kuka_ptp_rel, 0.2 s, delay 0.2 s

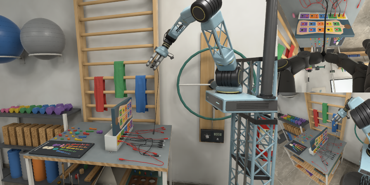R joints -55 43 -115 127 -107 -75 13, 562 -185 1386, 54 3 -84, 11 99 11, 4, tips 0 -15 158, 30 95 176, 0 12 161, -30 94 176. Torso joints 665. Camera 542 1211 1394, 10 -98 -15, -99 -10 -4

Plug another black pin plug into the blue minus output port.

PTP_REL {A1 -0.10, A2 0.07, A3 -0.06, A4 0.02, A5 0.01, A6 0.00, A7 0.05}
GRIP(0.0)
SET_thumb({thumb_x 0.0, thumb_y -5.4, thumb_z 3.9})
SET_index({index_x 0.0, index_y -2.0, index_z 0.5})
SET_middle({middle_x 0.0, middle_y 8.5, middle_z 7.0})
SET_ring({ring_x 0.0, ring_y -2.5, ring_z 1.0})
